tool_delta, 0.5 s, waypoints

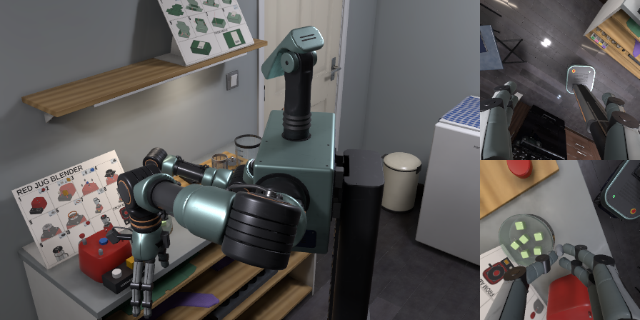R -307 1034 1557, -3 100 5, 43 6 -90, 3, tips 0 -12 145, 12 12 147, -12 6 145. L -190 712 820, 0 100 0, 17 0 99, 126, tips 0 75 145, 12 -74 147, -12 -74 147. Base. Camera 1158, -1 46 89, 100 2 0

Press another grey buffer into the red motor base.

R392539485495499484497t500503499i500495498m500500500 L500500500 B500500500
